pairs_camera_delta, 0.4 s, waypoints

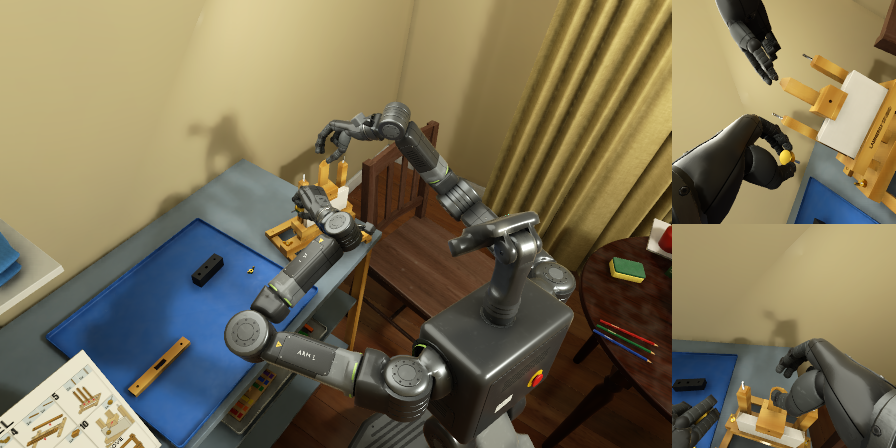R -28 -188 1286, -53 69 49, -55 -72 43, 26, tips 15 27 124, 24 67 126, 6 67 125, -10 41 66, -21 39 60. L -92 -42 1264, -58 21 78, 7 97 -21, 16, tips 16 -32 124, 24 -63 125, 6 -64 125, -10 -43 56, -22 -41 51. Base. Camera 1137, 7 -69 -72

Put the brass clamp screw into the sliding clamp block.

R: position x=+0 y=+0 z=+0 rotation rx=+0.0 ry=-0.1 rz=+0.0 grip=+1 thumb thumb_x=-1 thumb_y=+0 thumb_z=+0 index index_x=+0 index_y=-1 index_z=+0 middle middle_x=+0 middle_y=-1 middle_z=+0 ring ring_x=+0 ring_y=+0 ring_z=+0 little little_x=+0 little_y=+0 little_z=+0 | L: position x=+101 y=-33 z=+13 rotation rx=+12.7 ry=-9.0 rz=+21.3 grip=-15 thumb thumb_x=+2 thumb_y=-20 thumb_z=-7 index index_x=-2 index_y=+9 index_z=-3 middle middle_x=+0 middle_y=+10 middle_z=-4 ring ring_x=+0 ring_y=+1 ring_z=+0 little little_x=+0 little_y=+0 little_z=+0 | base forward=+0 left=+0 turn_left=+0.0
